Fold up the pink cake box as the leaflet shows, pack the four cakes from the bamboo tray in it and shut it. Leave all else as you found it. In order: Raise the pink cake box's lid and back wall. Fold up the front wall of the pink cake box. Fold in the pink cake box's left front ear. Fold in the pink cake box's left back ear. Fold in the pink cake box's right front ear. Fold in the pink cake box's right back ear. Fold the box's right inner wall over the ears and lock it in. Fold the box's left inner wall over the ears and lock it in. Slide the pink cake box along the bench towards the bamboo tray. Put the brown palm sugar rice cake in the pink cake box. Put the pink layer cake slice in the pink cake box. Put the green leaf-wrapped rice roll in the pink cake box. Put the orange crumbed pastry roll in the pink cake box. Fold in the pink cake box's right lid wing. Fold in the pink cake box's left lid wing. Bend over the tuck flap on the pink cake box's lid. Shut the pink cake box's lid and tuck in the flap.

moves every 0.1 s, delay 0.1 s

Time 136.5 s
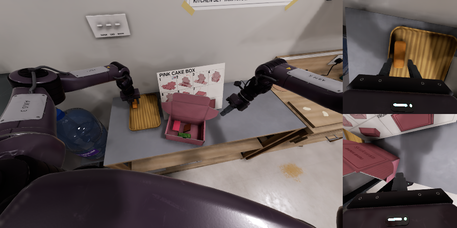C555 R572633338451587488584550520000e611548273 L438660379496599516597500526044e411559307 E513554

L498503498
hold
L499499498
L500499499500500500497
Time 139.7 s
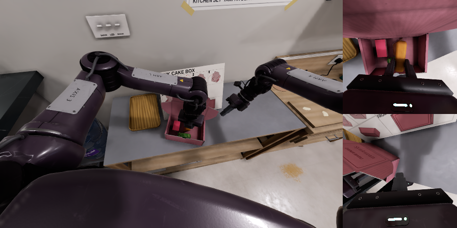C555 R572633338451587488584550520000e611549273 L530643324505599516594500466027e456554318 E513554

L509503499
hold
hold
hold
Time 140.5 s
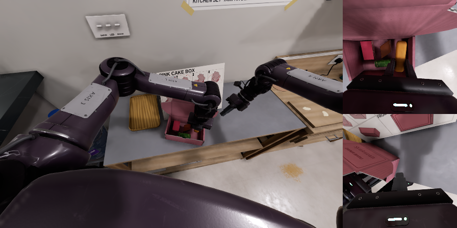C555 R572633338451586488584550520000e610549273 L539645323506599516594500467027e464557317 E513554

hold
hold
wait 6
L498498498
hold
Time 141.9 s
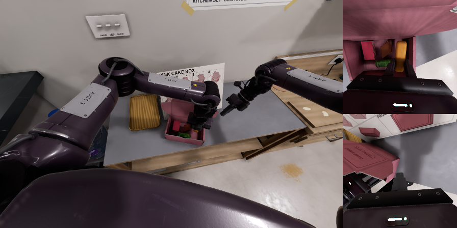C555 R572633338451587488584550520000e611549273 L538646324506598516595499468027e464556317 E513554

L499537501501490501500e512519495
L500532501500494500500e508515496
L499524500
L499516499500499499512
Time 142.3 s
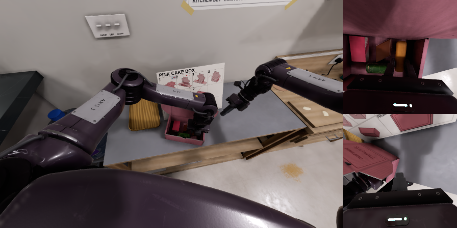C555 R572633338451586488584550520000e610548273 L538661325502599517598501481027e468564315 E513554

L499507499
hold
hold
L499500499
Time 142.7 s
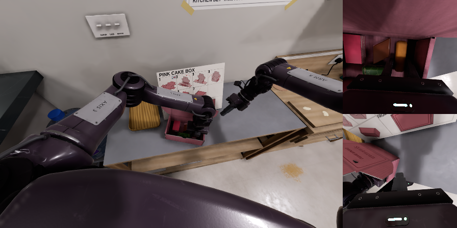C555 R572633338451587488584550520000e611548273 L539664325503599517598500481039e468566315 E513554

hold
hold
hold
L499478499500502500500
L498457498500505500538
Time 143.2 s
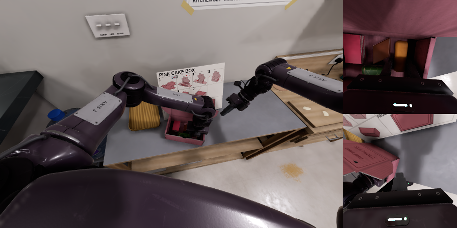C555 R572633338451586488584550520000e611548273 L538663324503599517598500481039e468566315 E513554

L492449497501512500500e484470507
L484453495501520499500e472469508
L470468498502527497500
L457485501503533495500
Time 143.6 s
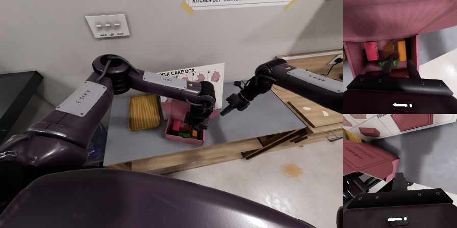C555 R572633338451586488584550520000e610548274 L531642324511598517588499453055e453553319 E513554

L449494502503535494500
L448495501503535494500e424493487
L449496499503535494500e427493478
L451496499503535494500
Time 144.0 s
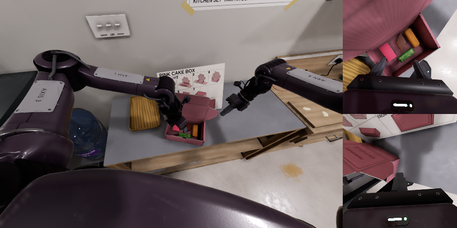C555 R572634338451587488584550520000e611549273 L510641324528595512551496414077e420551313 E513554

L453497500503536494500
L459500503504536493500
L480512511504535494500
L501521518503533495500
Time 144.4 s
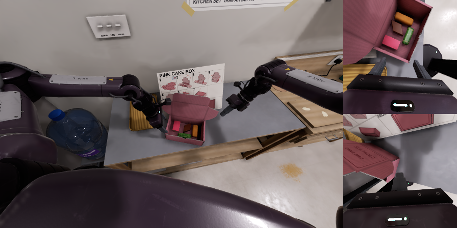C555 R573634338451587488584550520000e611549274 L494641326539592500506498400077e402551302 E513554

L508516513502521497500
hold
L500499498
hold
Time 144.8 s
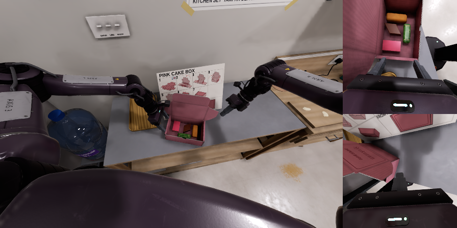C555 R572634338451586488584550520000e610549273 L495646330542591492481500402077e405553304 E513554

hold
L500500500500500500500
hold
hold
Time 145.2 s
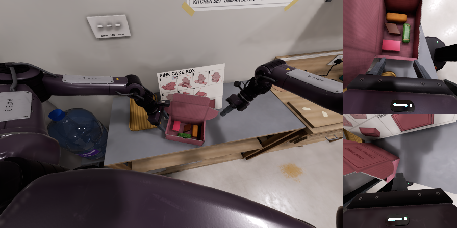C555 R572634338451587488584550520000e611549273 L496646331542591492481500402077e405553304 E513554

hold
hold
hold
hold
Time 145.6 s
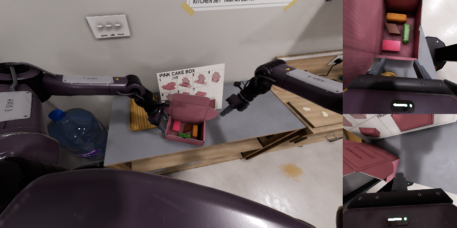C555 R572634338451587488584550520000e611549273 L496646330542591492481500402077e405553304 E513554

hold
L501499499
hold
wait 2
R494499500500499500500 L499504498e503500502
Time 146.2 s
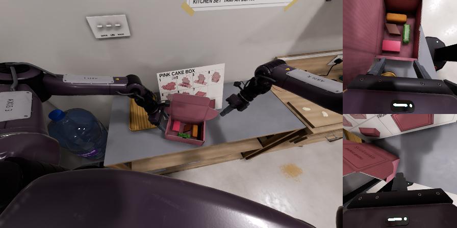C555 R572634338451587488584550520000e611549273 L496646330542591492481500402077e405553304 E513554

R489499502500498500500 L498510498500499500500e504500503
R490499502 L499511498e504504503
R493499500 L499511499
R494500495 L499507499
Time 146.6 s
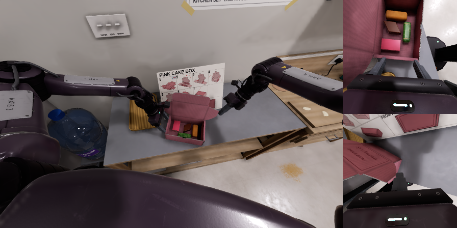C555 R569633339452587487584550522000e609549275 L496650330542590492482500402077e406553305 E513554

R495499492
R495500491
R495500491
R493500488
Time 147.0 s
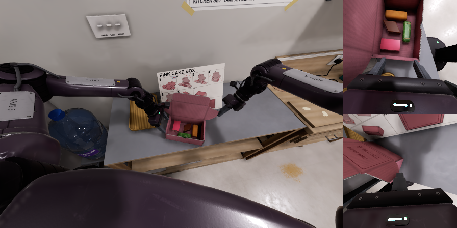C555 R567633337452587487584550522000e611549274 L496650331543590492482500402077e406553305 E513554

R491501486
R487500485
R484500485
R481500487
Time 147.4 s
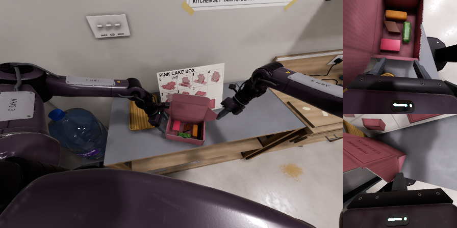C555 R564633332452587487584550522000e615550270 L495650331543590492482500402077e406553306 E513554

R478501489501501501500
R478503494502506505500e507508490
R478505498504511509500
R478504501507517513500
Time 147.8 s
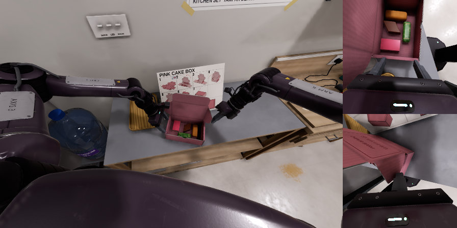C555 R555634327447585492583553518000e620554264 L496650331543590492482500402077e406553305 E513554

R477502505510523516500
R478500510512529517500
R480499515513532517500
R484497518512527515500 L499506499
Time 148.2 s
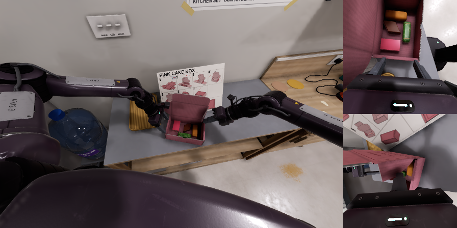C555 R546635329434572522573568501000e627563251 L495650331543590492482500402077e406553306 E513554

R488496520510519512500e501513490
R489494523508513509500
R490492523507510506500
R494495518505507504500
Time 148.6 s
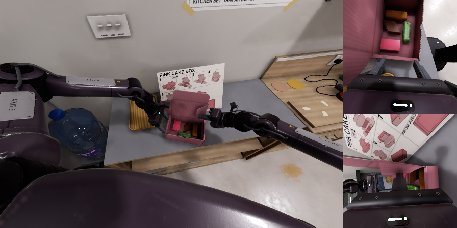C555 R540634338434554552558581491000e628570244 L496650331543590492482500402077e406553306 E513554

R497498512503504503500
R500499506
R501500500500500499500
R505505484496494495500
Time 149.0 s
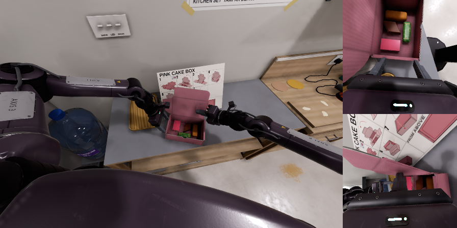C555 R539632344435548559553584490000e627573246 L496650331543590492482500402077e406553306 E513554

R509508470493487492500
R511505473492484491500
R511502482491483490500
R511501486491482490500
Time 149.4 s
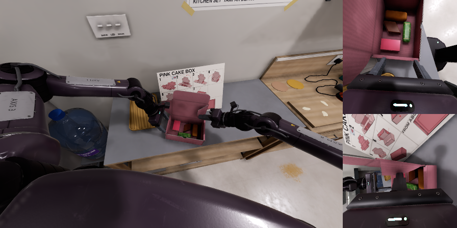C555 R543634334432561542564576494000e628567246 L496650331543590492482500402077e406553306 E513554

R511500487492482490500
R514500490492482490500e492483523
R517499492492482489500e489482528
R519498494492482489500e486481530
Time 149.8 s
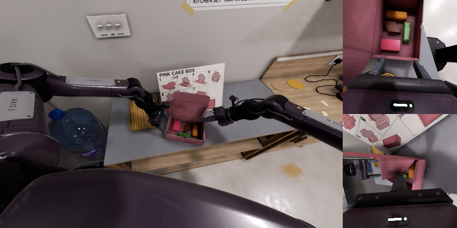C555 R549634330435574516575566504000e626560254 L496649331543590492482500402077e406553306 E513554

R518498494492483490500
R511498496495489493500
R504499498
hold
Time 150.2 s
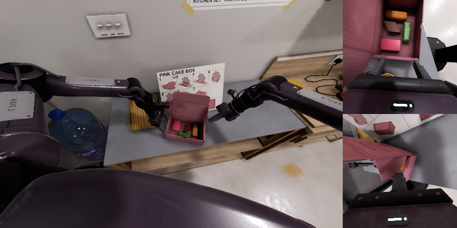C555 R555634328442582498581557514000e622555261 L496649331543590492482500402077e406553305 E513554

hold
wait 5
R499499500
hold
hold
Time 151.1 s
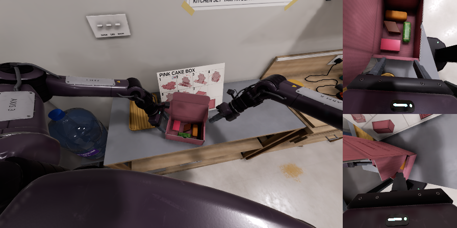C555 R555634328443582497581557514000e621555262 L496649331543590492482500402077e406553305 E513554

hold
R508502494508488498540 L482492497493489504460
R515505488516477496540 L465480495486478506460
R513506486518473495540 L460472500484475506460
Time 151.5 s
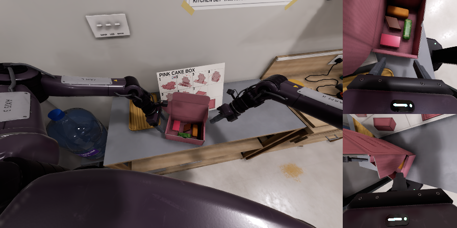C555 R558635325446584497578552535005e623553259 L488646329540591489498489401076e401552301 E513554

R508507487518472495540 L460474506483475506500
R503509492518473495540 L469479515482475506460e499490499
R497511496518473495540 L483484524482475506460
R491512500518473495540 L499489533482474506463
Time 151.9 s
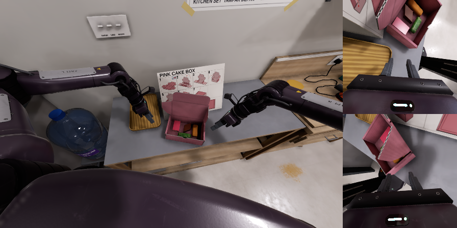C555 R560640322453588500558530576062e624552259 L476637337538590480537465414037e399550300 E513554

R486513501518473495537 L512492538482474506500
R483513501518473495500 L519493542483475506500
R483512500517474496500e494498511 L519494539485477505500
R490507500511484498500 L512495523491486503500e534501517
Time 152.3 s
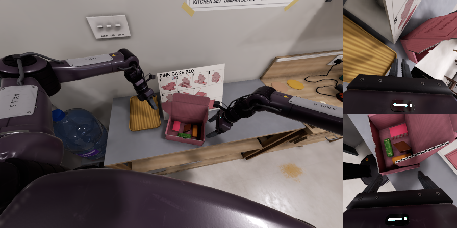C555 R553645322458591505527507596099e622552260 L481635352540587472565452442003e412550308 E513554

L504498506497495501500e516498506
R499498498 L500498499
hold
hold
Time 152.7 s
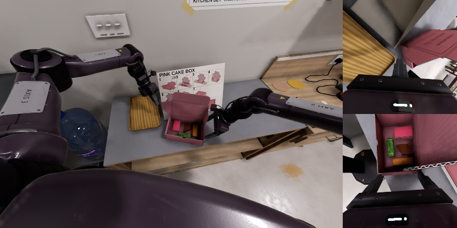C555 R552645323458591507518500598099e621551262 L483633356541586471571450450000e419549312 E513554

hold
L500501499
hold
hold
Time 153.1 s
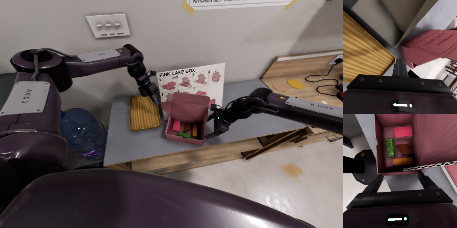C555 R552645323458591507518500598099e621551262 L483633356541586471571450450000e419549312 E513554

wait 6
L500499498
hold
hold
R501505498500501499500 L507498498500501500500
R502510498 L514498498
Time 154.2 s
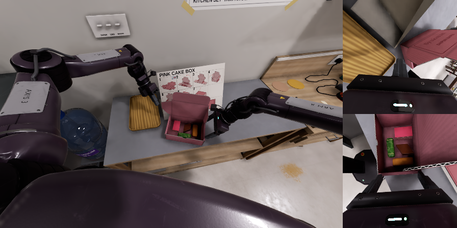C555 R552645323458591507518500598099e621551262 L483633356541586471571450450000e419549312 E513554

R501512498501501500500 L512499498501501500500
R501512498 L507499497
R500507499 L503499494500500500500
R501507498500500499500 L502499491
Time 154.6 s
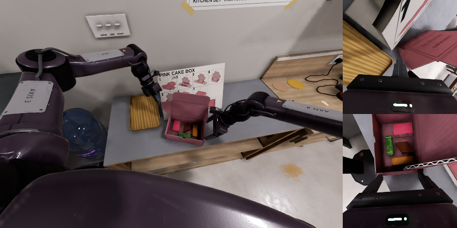C555 R552649323458590508519500598100e621553262 L488633356540587471570450448000e421549313 E513554

L501500490
L502500489
L503500486
L504500483
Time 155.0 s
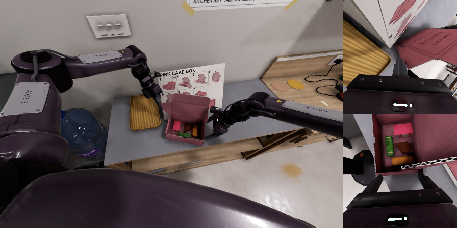C555 R552649323458590508519500598100e621553263 L488633352540587471570450449000e419550312 E513554

L506500481
L510500479
L514500480
L517500482500499499500
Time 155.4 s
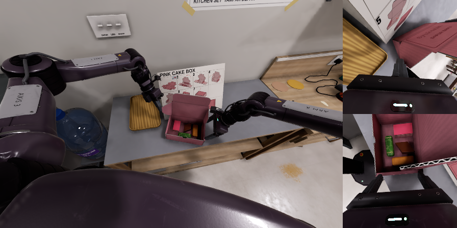C555 R552649323458590508519500598100e622553263 L490633343540587471570450449000e414551310 E513554

L519503485500494495500
L520505489500489490500
L521504493502483485500
L523502496503477482500e468520474
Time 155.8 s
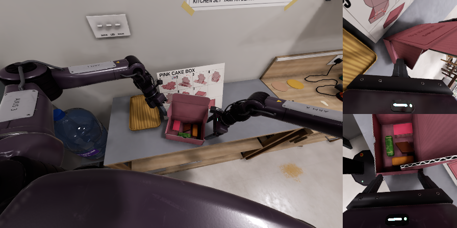C555 R552649323457590508519500598100e621553263 L498634338552582477570443457000e405558305 E513554

L524501500505471480500e468520470
L524499505506468479500e473522470
L521497511505473482500e485517481
L519496515505481486500e497514493
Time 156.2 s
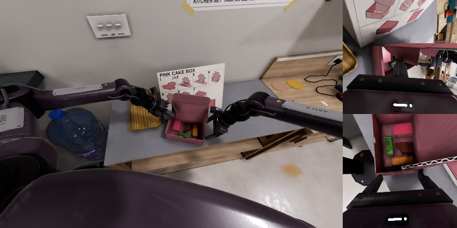C555 R552649324458590508519500598099e621553263 L508635339576564511564426482000e394566293 E513554

L519494517504487489500
L518492517503490491500
L513494515503493494500
L507499510502496497500
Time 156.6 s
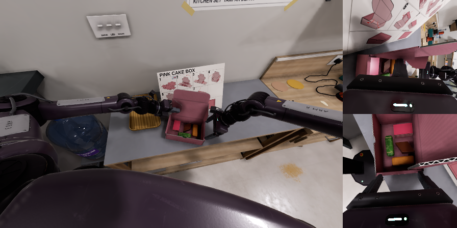C555 R552649324458590508519500598099e621553263 L516632346581550529555417489000e396571294 E513554

L502500505501498498500
L499500500500500500500
L489504487498506506500
L480507476496513510500
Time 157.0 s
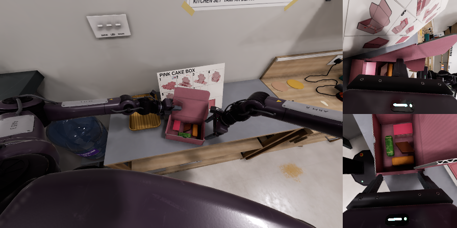C555 R552649324458590508519500598099e621553263 L516632347581550530555417489000e395570294 E513554

L479506479496516512500
L483503486496517512500
L486501491496518512500e509486513
L486500493496518512500e513485517
